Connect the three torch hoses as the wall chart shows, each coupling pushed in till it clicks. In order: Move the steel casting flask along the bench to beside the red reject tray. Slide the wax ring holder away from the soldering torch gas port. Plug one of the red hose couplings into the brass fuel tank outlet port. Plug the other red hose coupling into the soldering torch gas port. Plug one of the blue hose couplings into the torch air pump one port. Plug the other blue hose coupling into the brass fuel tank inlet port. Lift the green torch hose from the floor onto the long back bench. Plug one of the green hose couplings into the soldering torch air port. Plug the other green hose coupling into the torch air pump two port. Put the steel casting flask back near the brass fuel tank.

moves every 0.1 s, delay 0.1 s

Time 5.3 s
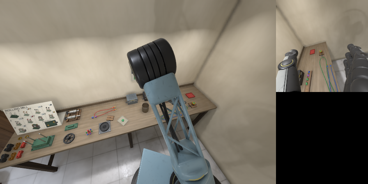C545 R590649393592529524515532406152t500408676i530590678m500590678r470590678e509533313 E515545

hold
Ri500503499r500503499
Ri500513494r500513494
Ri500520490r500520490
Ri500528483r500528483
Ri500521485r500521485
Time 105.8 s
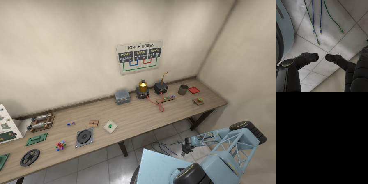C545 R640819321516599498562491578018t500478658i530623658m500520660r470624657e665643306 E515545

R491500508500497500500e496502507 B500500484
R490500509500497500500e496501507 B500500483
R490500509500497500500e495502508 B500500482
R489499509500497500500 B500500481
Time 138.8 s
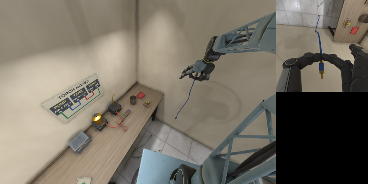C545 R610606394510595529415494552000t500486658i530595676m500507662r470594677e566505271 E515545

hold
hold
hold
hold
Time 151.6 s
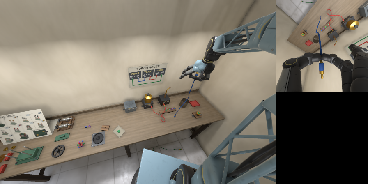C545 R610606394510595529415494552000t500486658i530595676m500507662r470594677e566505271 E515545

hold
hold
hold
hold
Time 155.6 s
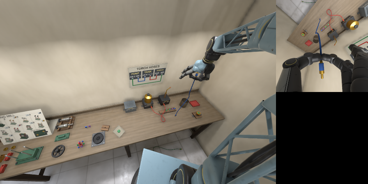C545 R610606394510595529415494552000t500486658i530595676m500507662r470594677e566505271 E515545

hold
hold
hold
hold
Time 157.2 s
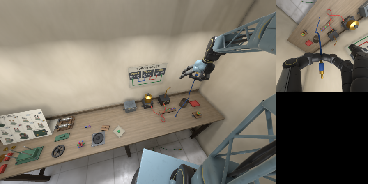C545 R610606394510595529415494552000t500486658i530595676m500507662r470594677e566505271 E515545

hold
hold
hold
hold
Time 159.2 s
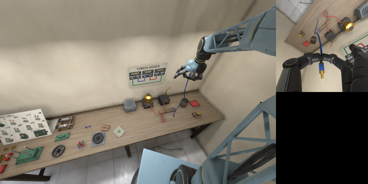C545 R597606396510595529414493551000t500486658i530595676m500507662r470594677e563505270 E515545

R444501508501496500500
R443501508502494501500
R443501507504493502500
R443501507506493502500
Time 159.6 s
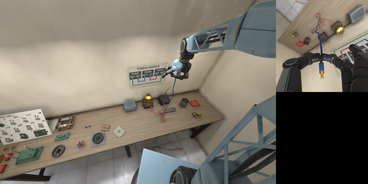C545 R573607400508595531411493545000t500486658i530595676m500507662r470594677e560505269 E515545

R443501507507493503500
R443501507507492504500
R444501508508492504500
R444501507508492505500
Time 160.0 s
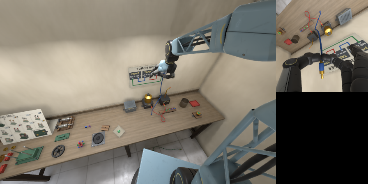C545 R548607404501592540407486535000t500486658i530595676m500507662r470594677e557504268 E515545

R444501507506492505500
R444502507505492504500
R444505508503493504500
R445511506502493503500
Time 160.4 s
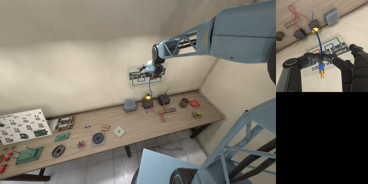C544 R524608407491587548405478523000t500486658i530595676m500507662r470594677e554505270 E515545

R449519503501493502500
R461533497501494501500
R476544492501494500500
R496551487500494499500
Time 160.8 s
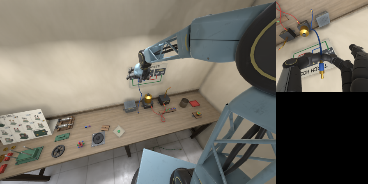C545 R502616409485586548404476513000t500486658i530595676m500507662r470594677e551507279 E515545

R511552484500495498500
R522551483501496497500
R526549483501496496500
R528549484500496495500
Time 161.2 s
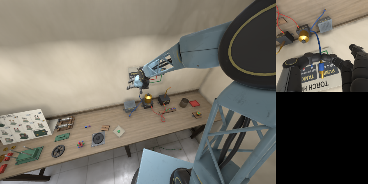C545 R504638403484586548402479506000t500486658i530595676m500507662r470594677e550509285 E515545

R529549486499496495500
R530548487499496495500
R531547488498496494500
R531546489495496494500
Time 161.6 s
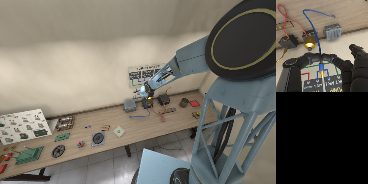C545 R517660397487588546401486500000t500486658i530595676m500506662r470594677e550512293 E515545

R533546492493496494500
R535545495491495494500
R535545496490495495500e522522540
R534545498489494497500e529526542
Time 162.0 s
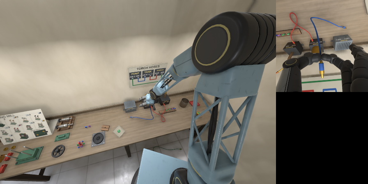C545 R531680393492593537400494494000t500486658i530595676m500506662r470594677e552519307 E515545

R532547500488494498500e534531543
R526550503489494500500
R518553504491494501500
R507555506494494501500
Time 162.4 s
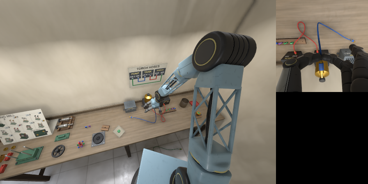C545 R544701392493598521401496485000t500486658i530595676m500506662r470594677e566532326 E515545

R496555508496495500500
R487551509497497500500
R482546510
R483540509500499500500
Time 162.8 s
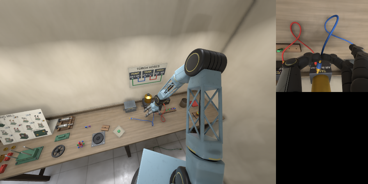C545 R544724395491599512403493479000t500485659i530595676m500507662r470594677e570551343 E515545

R484534508
R487525511
R490518514
R494510514
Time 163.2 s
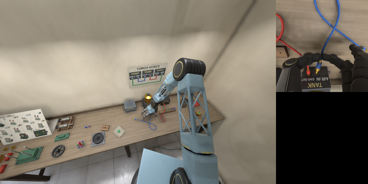C545 R537739400491599511403493478000t500485659i530595676m500507662r470594677e563564353 E515545

R496505511t500512493i500499501m500480487
R498501507t500508495m500486491r500499500
Rt500507496m500488493
hold
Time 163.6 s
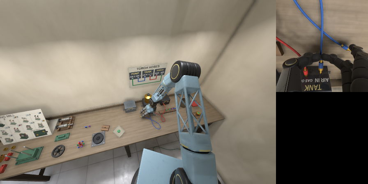C545 R535743405491599512403493478000t500485659i530594676m500507662r470594677e562568356 E515545

Rr500501500
hold
hold
hold
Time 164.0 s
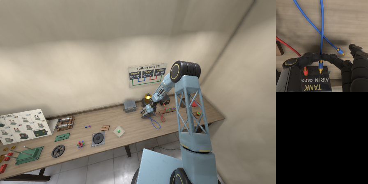C545 R535742405491599512403493478000t500485659i530594677m500507662r470594677e562568356 E515545

hold
Ri500501499
hold
hold
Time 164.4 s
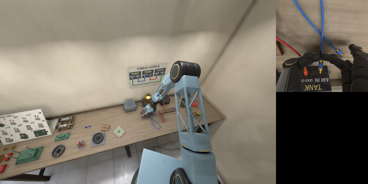C545 R535742405491599512403493478000t500485659i530594677m500507662r470594677e561568356 E515545

hold
hold
hold
hold
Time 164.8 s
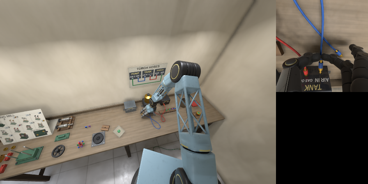C545 R535742405491599512403493478000t500485659i530595676m500507662r470594677e562568356 E515545

hold
hold
hold
hold
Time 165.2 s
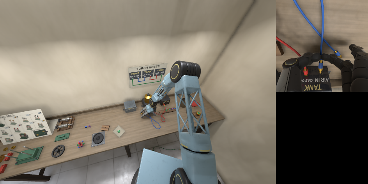C545 R535742405491599512403493478000t500485659i530595676m500507662r470594677e562568356 E515545

hold
hold
hold
hold
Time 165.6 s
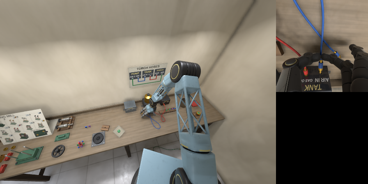C545 R535742405491599512403493478000t500485659i530595676m500507662r470594677e562568356 E515545

hold
hold
hold
hold
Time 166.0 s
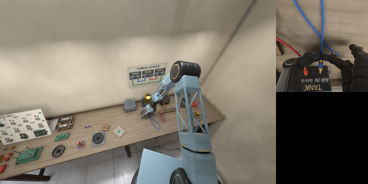C545 R535742405491599512403493478000t500485659i530595676m500507662r470594677e562568356 E515545

hold
hold
hold
hold
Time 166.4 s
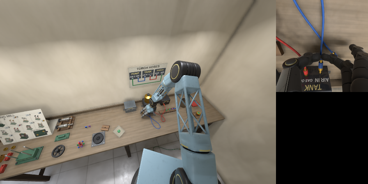C545 R535742405491599512403493478000t500485659i530595676m500507662r470594677e562568356 E515545

hold
hold
hold
hold
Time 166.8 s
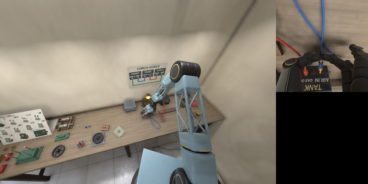C545 R535742405491599512403493478000t500485659i530595676m500507662r470594677e562568356 E515545

hold
hold
hold
hold
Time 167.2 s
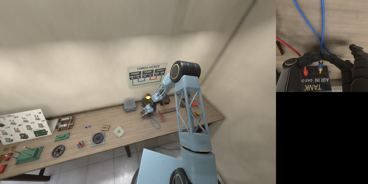C545 R535742405491599512403493478000t500485659i530595676m500507662r470594677e562568356 E515545

hold
hold
hold
hold
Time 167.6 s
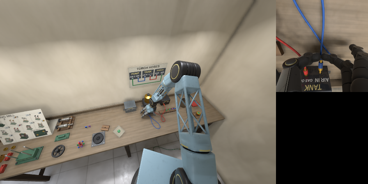C545 R535742405491599512403493478000t500485659i530595676m500507662r470594677e562568356 E515545

hold
hold
hold
hold
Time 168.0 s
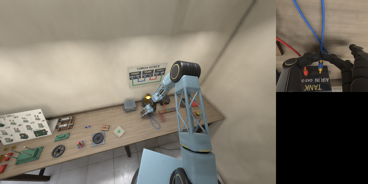C545 R535742405491599512403493478000t500485659i530595676m500507662r470594677e562568356 E515545

hold
hold
hold
hold
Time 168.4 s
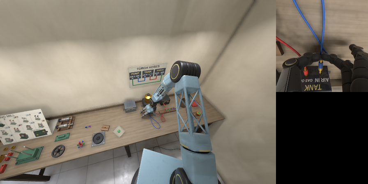C545 R535742405491599512403493478000t500485659i530595676m500507662r470594677e562568356 E515545

hold
hold
hold
hold
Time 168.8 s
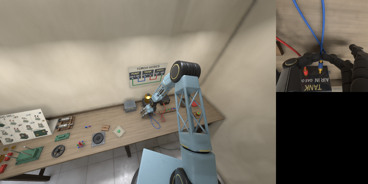C545 R535742405491599512403493478000t500485659i530595676m500507662r470594677e562568356 E515545

hold
hold
hold
hold
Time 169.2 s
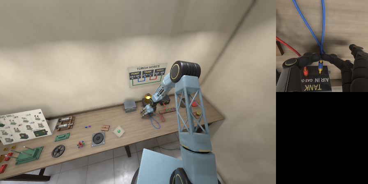C545 R535742405491599512403493478000t500485659i530595676m500507662r470594677e562568356 E515545

hold
hold
hold
hold
